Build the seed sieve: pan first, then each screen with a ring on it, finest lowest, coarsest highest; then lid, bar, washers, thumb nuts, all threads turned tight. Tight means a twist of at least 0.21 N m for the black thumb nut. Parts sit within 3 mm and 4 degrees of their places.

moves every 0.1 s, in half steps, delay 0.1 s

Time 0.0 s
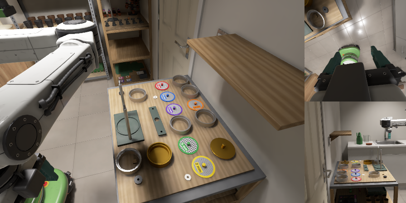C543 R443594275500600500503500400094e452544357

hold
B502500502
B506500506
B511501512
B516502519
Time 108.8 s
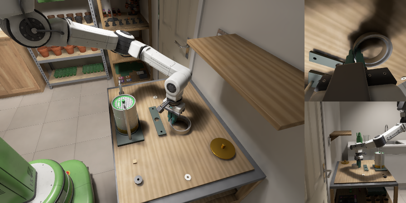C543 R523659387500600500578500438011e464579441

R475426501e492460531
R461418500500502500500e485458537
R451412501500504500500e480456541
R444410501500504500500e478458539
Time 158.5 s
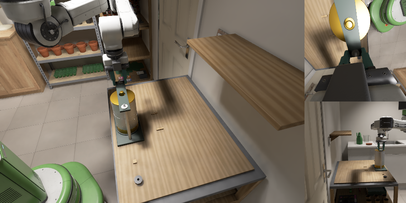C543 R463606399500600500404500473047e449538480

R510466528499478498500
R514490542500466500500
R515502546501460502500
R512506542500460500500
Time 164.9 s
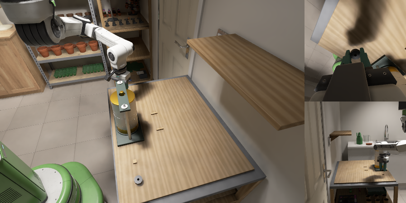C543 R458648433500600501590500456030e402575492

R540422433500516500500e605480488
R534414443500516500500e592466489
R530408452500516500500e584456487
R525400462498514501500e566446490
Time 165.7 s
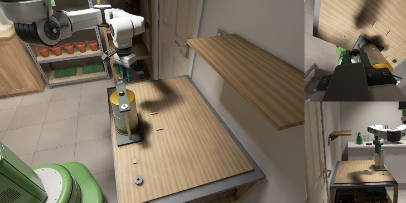C543 R470610411500600500578500437030e437559487

R471430448500512500500e553448475
R468456453500510500500
R471480462
R483494478498504501500
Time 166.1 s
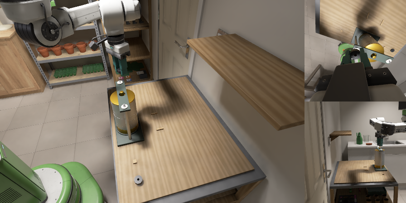C543 R465596401500600501571500430030e448549481

R493498491
hold
hold
R500516500
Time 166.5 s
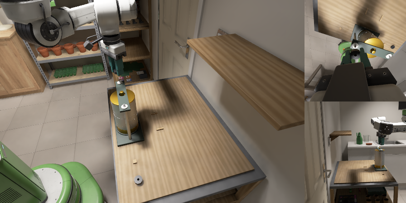C543 R463595399500600500570500429030e451548479

R500530500
R500534500
R500528500
R500524500
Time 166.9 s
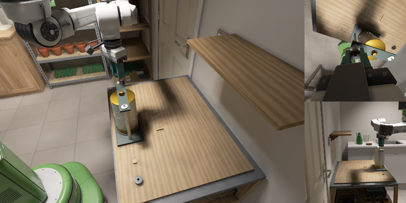C543 R463601399500600500570500429030e450552480

R500520500
R500516500
R500512500
R500508500
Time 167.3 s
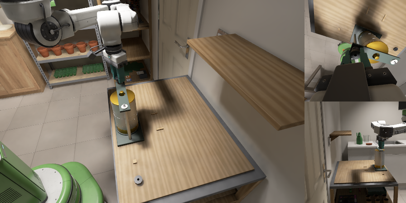C543 R463604399500600500570500429030e450555480

R500506500500506500500
R500504500502542499500
R500504500502582499500e503498497
R500504500500602500500
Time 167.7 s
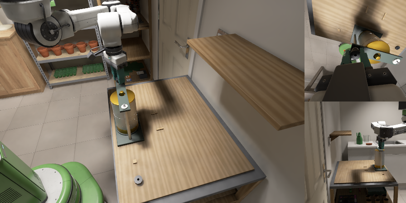C543 R463605399500600500562500421030e450555480

R500504500500608500500
R500504500502608499500
R500504500502608499500e502498501
R500504500500608500500
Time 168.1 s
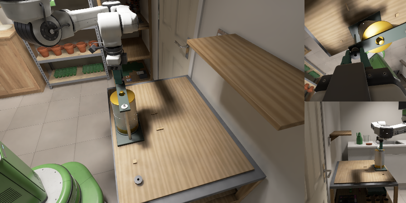C543 R463605399500600500491500400030e450556480

R500504500502608499500
R500504500502608499500
R500504500500608500500e499500498
R500504500500608500500
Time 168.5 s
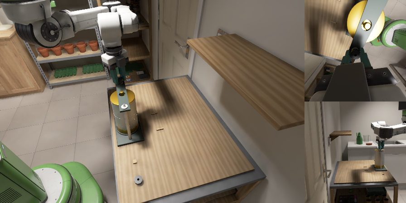C543 R463605399500600500418500442030e450556480

R500504500500608500500
R500504500500608500500
R500504500500608500500
R500504500500608500500e500500500
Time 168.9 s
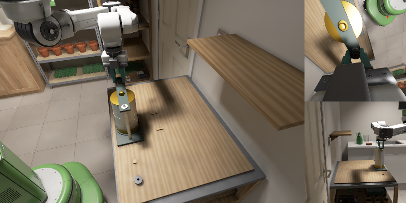C543 R463605399500600500400500506030e450556479

R500504500500608500500
R500504500500608500500
R500504500500608500500
R500504500500608500500e499500502
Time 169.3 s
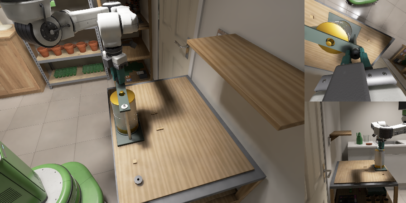C543 R463605399500600500432500574030e450557479

R500504500500608500500
R500504500500608500500
R500504500500608500500
R500504500500608500500e499500498
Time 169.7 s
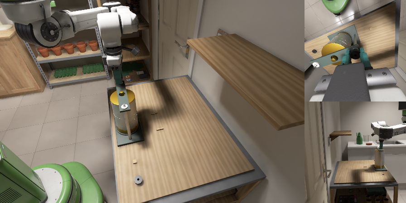C543 R463606399500600500513500599030e450557479

R500504500500608500500
R500504500500608500500
R500504500500600500500
R500504500500566500500
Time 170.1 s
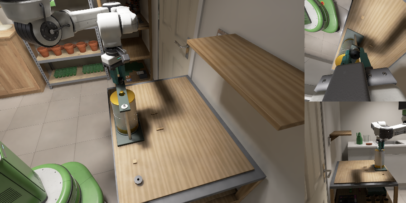C543 R463606399500600500578500563030e450557480

hold
hold
hold
R500504500500500500510
hold
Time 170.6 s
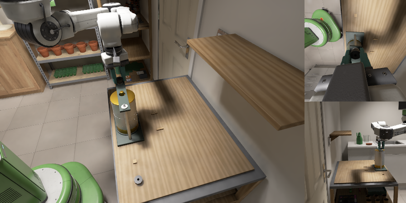C543 R463606399500600500589500546030e450558480

hold
hold
hold
hold
R500498500500476500500
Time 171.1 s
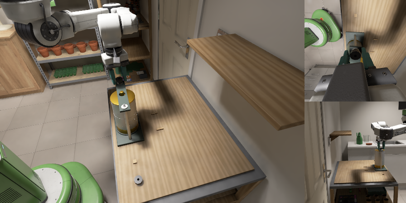C543 R463606399500600500589500546040e450558480

R500498500500434500500e501492498
R500498500500402500500
R499498498500390500500
R499498498500388500500e502496499
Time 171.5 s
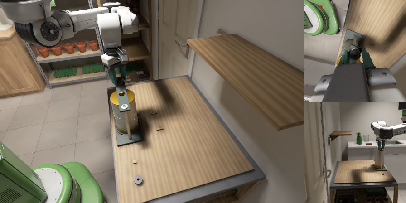C543 R463606399500600500563500578040e450557480

R500498500500388500500
R500498500500388500500
R500500500500388500500e500496500
R500500500500390500500
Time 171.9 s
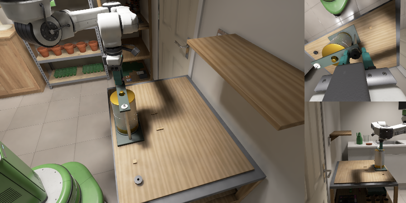C543 R463606399500600500487500599040e450557480

R500498500500390500500
R500498500500388500500
R500500500500388500500e500494500
R500500500500388500500
